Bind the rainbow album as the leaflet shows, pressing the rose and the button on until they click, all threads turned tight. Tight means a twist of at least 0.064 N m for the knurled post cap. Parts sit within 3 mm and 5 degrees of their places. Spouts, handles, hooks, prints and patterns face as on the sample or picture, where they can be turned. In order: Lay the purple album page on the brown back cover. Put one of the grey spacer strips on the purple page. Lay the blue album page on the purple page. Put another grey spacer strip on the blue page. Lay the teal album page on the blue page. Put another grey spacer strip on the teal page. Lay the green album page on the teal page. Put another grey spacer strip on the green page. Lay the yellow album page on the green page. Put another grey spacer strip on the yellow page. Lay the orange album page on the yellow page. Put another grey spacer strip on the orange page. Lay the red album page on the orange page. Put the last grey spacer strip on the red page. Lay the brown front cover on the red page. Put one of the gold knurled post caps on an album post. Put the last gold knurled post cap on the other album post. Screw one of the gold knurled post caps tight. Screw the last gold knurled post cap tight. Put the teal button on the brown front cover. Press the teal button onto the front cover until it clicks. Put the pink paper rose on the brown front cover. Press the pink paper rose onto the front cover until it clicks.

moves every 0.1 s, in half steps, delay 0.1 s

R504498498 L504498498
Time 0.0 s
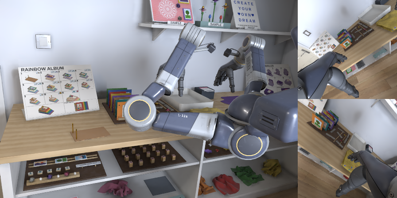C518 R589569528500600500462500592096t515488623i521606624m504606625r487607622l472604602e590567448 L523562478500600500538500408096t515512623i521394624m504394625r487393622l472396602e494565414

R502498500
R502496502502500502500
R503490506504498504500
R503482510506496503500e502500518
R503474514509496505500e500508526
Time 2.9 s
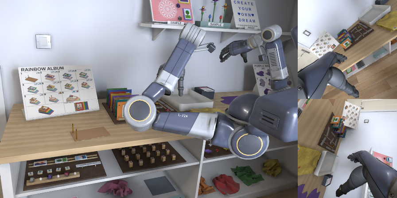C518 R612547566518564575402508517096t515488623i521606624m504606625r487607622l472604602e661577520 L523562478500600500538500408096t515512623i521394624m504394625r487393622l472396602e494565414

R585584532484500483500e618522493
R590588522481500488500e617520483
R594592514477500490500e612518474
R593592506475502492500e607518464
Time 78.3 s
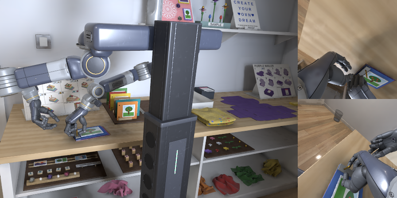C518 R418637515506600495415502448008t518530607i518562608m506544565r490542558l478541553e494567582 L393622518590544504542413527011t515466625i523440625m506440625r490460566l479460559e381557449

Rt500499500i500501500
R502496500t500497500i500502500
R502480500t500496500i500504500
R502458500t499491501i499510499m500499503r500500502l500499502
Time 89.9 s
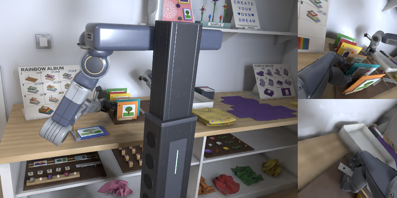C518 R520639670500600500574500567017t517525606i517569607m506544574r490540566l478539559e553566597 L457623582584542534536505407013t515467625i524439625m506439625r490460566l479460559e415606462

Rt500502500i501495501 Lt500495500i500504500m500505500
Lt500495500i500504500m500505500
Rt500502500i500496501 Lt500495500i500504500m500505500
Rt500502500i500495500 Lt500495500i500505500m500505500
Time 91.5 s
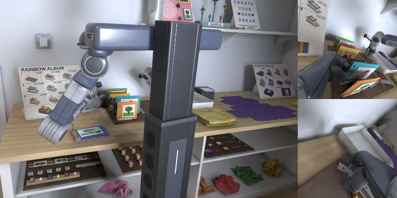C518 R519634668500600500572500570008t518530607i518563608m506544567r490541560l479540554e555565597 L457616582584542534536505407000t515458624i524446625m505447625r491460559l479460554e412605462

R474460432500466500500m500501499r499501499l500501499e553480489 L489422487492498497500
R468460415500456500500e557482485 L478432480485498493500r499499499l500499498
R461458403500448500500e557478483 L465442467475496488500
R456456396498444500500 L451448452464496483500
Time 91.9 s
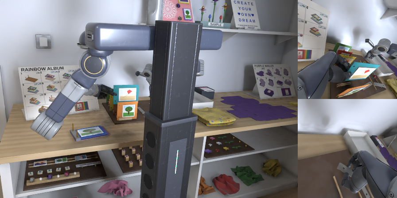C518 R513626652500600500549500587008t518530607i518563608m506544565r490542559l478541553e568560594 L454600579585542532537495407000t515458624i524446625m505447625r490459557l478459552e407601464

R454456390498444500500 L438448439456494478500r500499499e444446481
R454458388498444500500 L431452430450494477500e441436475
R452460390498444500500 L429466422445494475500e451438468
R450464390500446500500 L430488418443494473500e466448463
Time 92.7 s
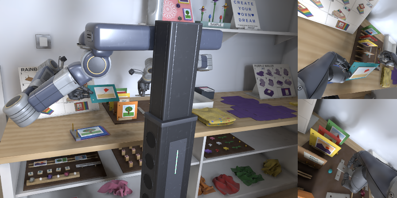C518 R489610600501600500463500593008t518530607i518563608m506545565r490542558l478541553e575552593 L425596544596527513529419450000t515458624i524446625m505447625r490458556l478458551e392581447

R442492391498454500500e442498529 L456570418445494475500
R440494391498452500500e430506528 L461566423448494477500
R440494393498450500500e422508525 L468558433454494478500
R440492393500446500500e418504526 L475550444462496481500
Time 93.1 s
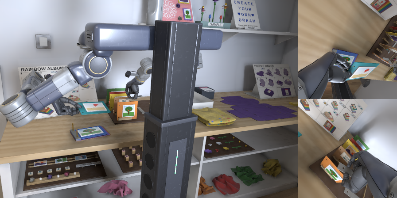C518 R475608577501600500432501573008t518530607i518563608m506545565r490542558l478541553e560552599 L417610527599513511514402487000t515458624i524446625m505447625r490458556l478458551e393578442

R440490391500442502500e409500518 L480544458471498487500
R440488395498440502500e413496512 L487540473479498492500
R443486399498440500500e412488508 L497534486490500497500t501482492r500499500
R449486408498442500500 L501526494496500500500
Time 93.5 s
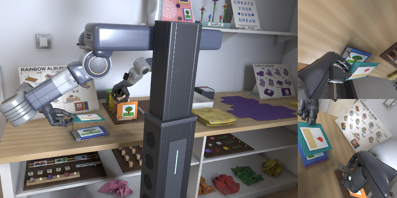C518 R461606553501600500406501535008t518530607i518563608m506545565r490542558l478541553e539551602 L413619521599507510507400503000t515458624i524446625m505447625r490457556l478458551e393579443

R459488423498450502500 L502514498
R468490441500460502500
R476490454500470502500
R483492467498478500500e474490496
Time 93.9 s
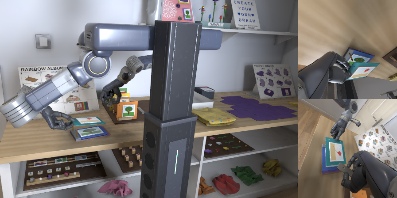C518 R454604540501600501400501506008t518530607i518563608m506545565r490542558l478541553e529550602 L413621520599508511507400504000t515458624i524446625m505447625r490457556l478458551e393579443

R493496485e490494499
Re500498500
R504500500500500502500
hold
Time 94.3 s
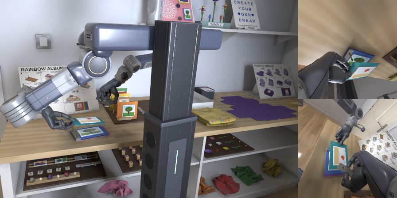C518 R452603537500600500400500499008t518530607i518563608m506545565r490542558l478541553e525548601 L413621520599508511507400504000t515458624i524446625m505447625r490457556l478458551e393579443

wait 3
L504498502
R504500502
hold
hold
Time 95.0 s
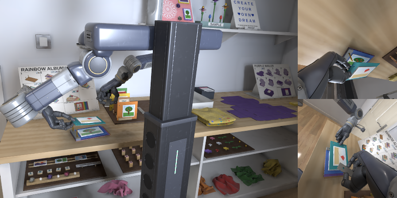C518 R452603537500600500400500499008t518530607i518563608m506545565r490542558l478541553e526548601 L413620521599508511507400504000t515458624i524446625m505447625r490457556l478458551e393579443

Lt500482493i498509496
hold
L502512500504504500500
L502528500510508501500
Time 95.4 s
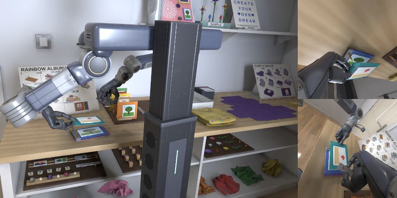C518 R452603537500600500400500499008t518530607i518563608m506545565r490542558l478541553e526548601 L413621521599508510507400503000t514459624i523447625m505447625r490457556l478458551e393580443

L504530500
L504522500
L502518500
L502516500
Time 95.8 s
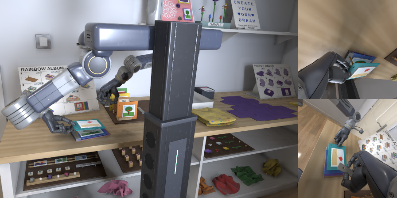C518 R452603537500600500400500499008t518530607i518563608m506545565r490542558l478541553e526548601 L413627521599508507508400499000t514459624i523447624m505447625r490457556l478458551e394582445

L502510500
hold
hold
L502500500493500509500
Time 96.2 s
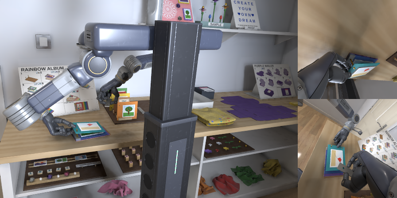C518 R452603537500600500400500499008t518530607i518563608m506545565r490542558l478541553e526548601 L413629521599508507508400499000t514459624i523447624m505447625r490457556l478458551e394583445

L502500500486500517500
L504502500478500524500e476472506
L504502500476498526500
L504502502476498528500t503480492i498506498
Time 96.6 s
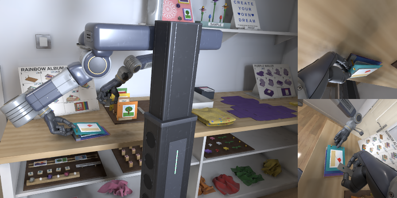C518 R452603537500600500400500499008t518530607i518563608m506545565r490542558l478541553e526549601 L414630521597523506522403512000t513459624i523448624m505447625r490457556l478458551e390577446

L504502502476500526500
Rt500502499i500495497 L504502500480500522500
L504502500486498517500t503482493i499508497m500511494
L504500500491500509500
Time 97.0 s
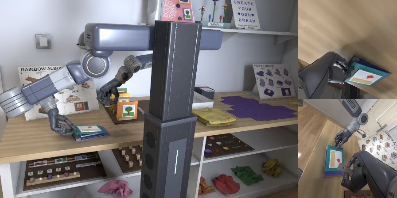C518 R452603537500600500400500499009t518530607i518562608m506545565r490542558l478541553e525549601 L414631521591541501539412527000t513458624i522447625m505445626r490457556l478458551e386573450

hold
L502500500500500500500
hold
hold
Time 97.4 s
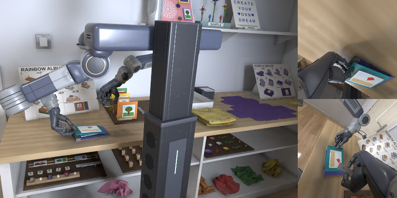C518 R452603537500600500400500499009t518530607i518562608m506545565r490542558l478541553e525549601 L414632521590543500541413529000t513458624i523448625m506445626r490457556l478458551e386573451

hold
R485500487498490500500 L504498500t502491497i499503499m500507497
R463502473498480500500 L504496500t500501500i500501500m500501500
R442510457498468500500e440498483 Lt500502500i500499500m500499500
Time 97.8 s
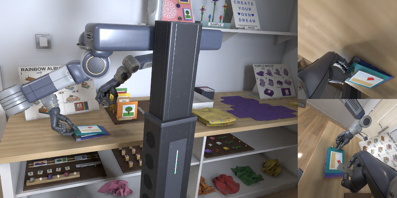C518 R449603535500600499400500493009t518530607i518562608m506545565r490542558l478541553e524549601 L414632521590543500541413529000t513459624i523447625m507445627r490457556l478458551e386573451

R425518447498460500500e426498477 L500496498t500503500i500497500m499497500
R414530444496460500500e421508469 L489498491t500503500i500496500m500496500
R412538444496462500500e420518461 L476498484t501506500i500494500m500495499r500501502l500501501
R423536451498468502500e430522458 L464492483t501504500i500497500m500498499r500500504l501503503
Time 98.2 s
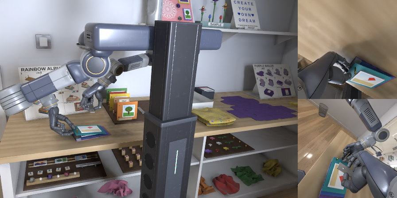C518 R429610522502600497407501462009t518530607i518562608m506545565r490542558l478541553e504550593 L411631519590543500541413529007t513463624i523443625m506440627r490457556l478459551e386572450

R438530461498478502500e446522463 L454484484t502503500i500498500r500501505l500502505
R455526472498486502500e461518469 L447472491r500503505
R470524481498490502500e474514478 L442462497r500503504l500500502
R483528492498494502500 L452464500r500502503l501500502
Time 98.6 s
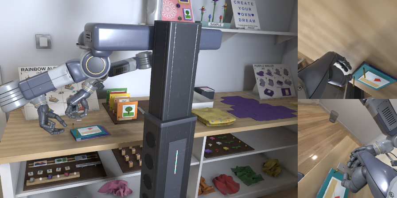C518 R418616516502600496413500450009t518530607i518562608m506545565r490542558l478541553e494554586 L399626517590543500541413529011t515466624i523441625m506440626r490460563l478461556e384567449

R496530496 L466474501r500500502
R502518498 L484486501r500500502l500500502
Ll500500502
Lm500501499r500500501
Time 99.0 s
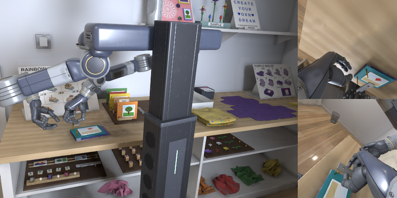C518 R417621515501600496414499449009t518530607i518562608m506545565r490542558l478541553e493556585 L394622518590543500541413529011t515466624i523441625m506440626r490460565l479461558e383565451

Ll500500502
R502500500
hold
R504506500502498498500
R506516501501496494500
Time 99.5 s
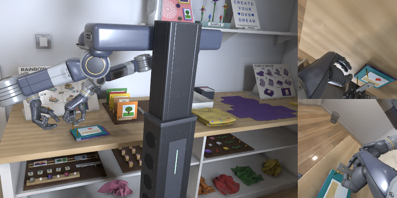C518 R417621515502600497414500449009t518530607i518562608m506545565r490542558l478541553e493557585 L394622518590543500541413529010t515466624i523441625m506441625r490460566l478461560e383565451

R506522501501496494500
R506522501503496494500
R506520501
R504518502500498498500
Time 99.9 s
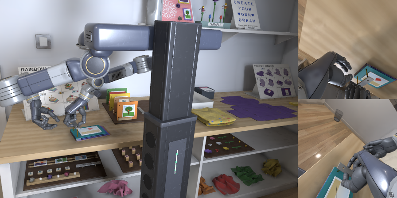C518 R418626516507600498416505447009t518530607i518562608m506545565r490542558l478541553e492559584 L394622518590543500541413529010t515466624i523441625m506441625r490460566l478461560e383565451

R504516500
R502516500
R502512500
hold
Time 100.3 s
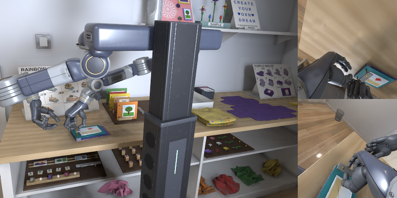C518 R418630516507600498416505446009t518530607i518562608m506545565r490542558l478541553e492561583 L394622518590543500541413529010t515466624i523441625m506441625r490460566l478461560e383565451

R504500500
hold
hold
R502510500e496498496
R502524498
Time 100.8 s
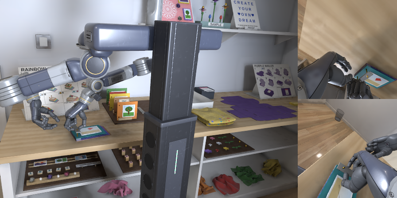C518 R418631516507600498416505446009t518530607i518562608m506545565r490542558l478541553e492561583 L394622518590543500541413529010t515466624i523441625m506441625r490460566l478461560e383565451

R502526498
R502520500
R504510500500502500500
R504504500
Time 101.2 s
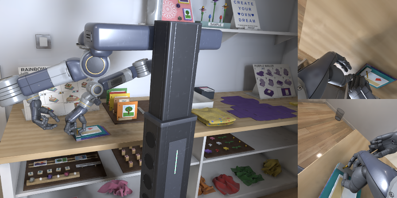C518 R418636516507600498416505447009t518530607i518562608m506545565r490542558l478541553e492563582 L394622518590543500541413529010t515466624i523441625m506441625r490460566l478461560e383565451

R502500500500500500500
hold
hold
Ri501497499
R502500500t500501500i500499500
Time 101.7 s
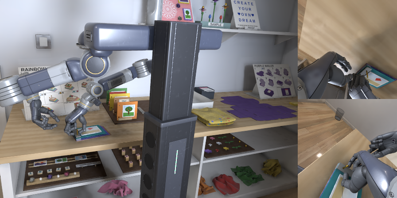C518 R418636516508600498416505446009t518530607i518562608m506545565r490542558l478541553e492563582 L394622518590543500541413529010t515466624i523441625m506441625r490460566l478461560e383565451

Rt500499500i500501500
R504496498t500497500i500502500
R504476500t500496500i500504500
R502454500t499495500i499507500m500499504r500500502l500500502
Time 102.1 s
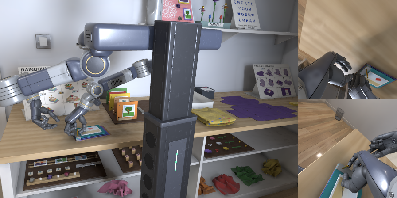C518 R418635516508600498416505446011t518528607i518564608m506545565r490542558l478541553e492563582 L394622518590543500541413529010t515466624i523441625m506441625r490460566l478461560e383565451

R502438500m500500506r500500503l500500503e495466509
R502432500t499498499m500500506r500500504l501498505e495462509
R504440500m500500505r500500503l501498503e497468506
R504456498l500500502
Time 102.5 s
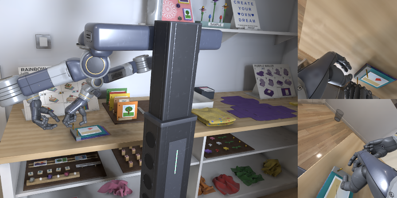C518 R418624516507600498416505447018t517524607i517570608m506544571r490542561l478541556e492557584 L394622518590543500541413529010t515466624i523441625m506441625r490460566l478461560e383565451

R502478500r500500502l500500502
Rm500500501
hold
Rr500499501
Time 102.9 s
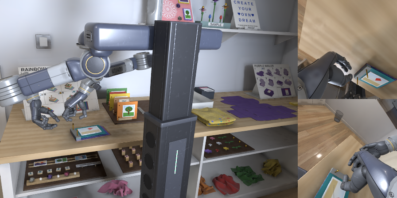C518 R418618516507600498416505447018t517524606i517570608m506544574r490541564l478540559e492554585 L394622518590543500541413529010t515466624i523441625m506441625r490460566l478461560e383565451

hold
R504498498r500499501e504528496
Re511556493
Re513566487
Re512564483
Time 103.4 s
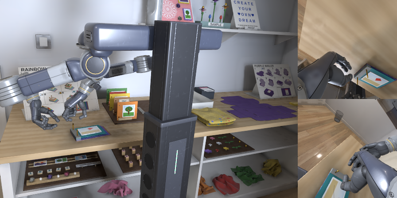C518 R418618516508600498416505447018t517524606i517570608m506544574r490540566l478539559e494563584 L394622518590543500541413529010t515466624i523441625m506441625r490460566l478461560e383565451

Re512562479
Re508550479
hold
hold
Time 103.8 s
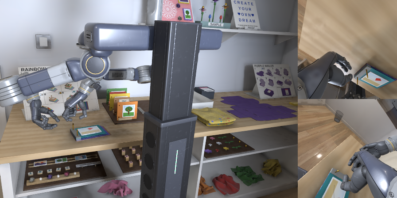C518 R418618516508600497416505447018t517524606i517570608m506544574r490540566l478539559e496573580 L394622518590543500541413529010t515466624i523441625m506441625r490460566l478461560e383565451

hold
Rt500500501i500501502
Rt501496508i500507510m499500510
Rt502483516i501520516m498510531
Rt499471516i505530514m499540547
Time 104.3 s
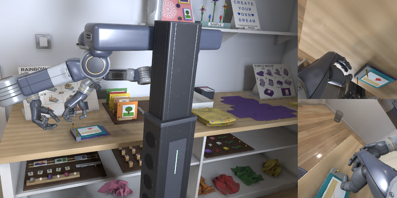C518 R418618516508600498416505447023t517521611i517575615m506543580r490540566l478539559e496573580 L394622518590543500541413529010t515466624i523441625m506441625r490460566l478461560e383565451

Rt500471508i505524506m500553539
Rt497481500i506511500m502545519
Ri503504499m502529503
Rt498496499
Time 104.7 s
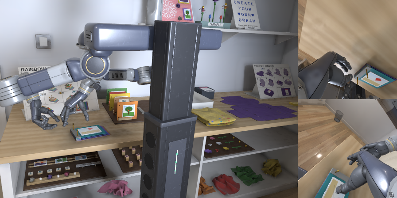C518 R418618516508600498416505447093t516490623i522600626m506596626r490540566l478539559e496573580 L394622518590543500541413529010t515466624i523441625m506441625r490460566l478461560e383565451

hold
hold
hold
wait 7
R514494523494508503500t500514502i500492501m500492500 L510488517512504503500t500503500i501496500m500496500
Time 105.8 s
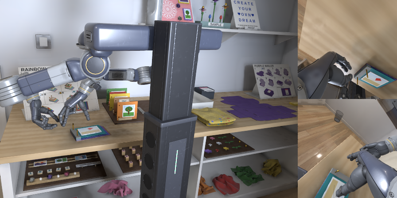C518 R418618516508600498416505447096t515487623i523605624m506606626r490540566l478539559e496573580 L394622518590543500541413529010t515466624i523441625m506441625r490460566l478461560e383565451

R528488548488516505500t500518502i500488501m500488500 L520478538527508506500e500500500
R540484567485522507500t500516501i500487500m500489500 L530468562541512508500e502504498
R547482578481526508500t500512500i500490500m500489500 L535458579551516511500
R555478593477532508500t500512500i500489500m500488500 L541452593559518513500
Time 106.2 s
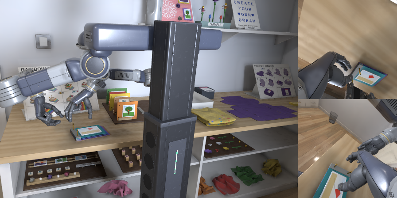C518 R423616525503599490410499456076t515503625i523593626m506595626r490540566l478539559e508577586 L397619526589546503545411510017t515469624i524437625m506437625r490460566l478461560e383565450

R560476603475536510500t500514500i500488500m500488500 L543448600567520512500
R562476607475536510500t500513500i500489500m500488500 L544448604569522512500e514540517
R562478609475534510500t500510500i500488500m500488500 L544448604570522514500e512540525
R562480611475534510500t500509500i500488500m500487500 L546448604570520514500e517546533
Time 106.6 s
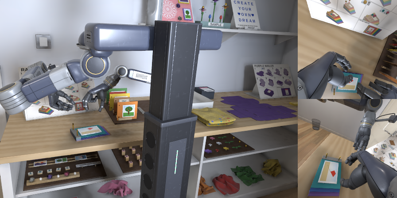C518 R437610549488595470402483486043t515520625i523578626m506579626r490540566l478539559e544589585 L407606551585550514550427454017t515469624i524437625m506437625r490460566l478461560e386575454

R564480611477534508500t500509500i500487500m500487500 L544448604569520512500e520550540
R564480611479532508500t500502499i500498499m500498499 L544450602569520512500e522548548
R564482611479530508500t501506498i500496499m500497498r500500498l501500498 L541454597565518512500e523546552
R564484611479528508500t500500499i500499500m500499500r500500501l501500500 L534460583555516511500
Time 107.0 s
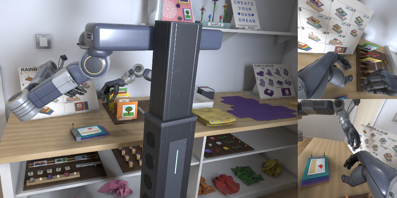C518 R450605574472586458404476515024t515528624i523567625m506568625r490540566l478539559e563594575 L417595575584547526545466417017t515469624i524437625m506437625r490460566l478461560e390585465

R562484609480526506500t500504500i500495500m500495500r500500499l500500499e536500481 L528468568545514508500
R560488607482524506500t500504500m500496500r500500497l500500498e527492491 L521478550535510505500
R560492609484524505500r500500497e520492496 L515484535524506504500
R556498611483526508500t500498500i500501500m500501500r500500502l500500502e510494501 L510492517514502503500
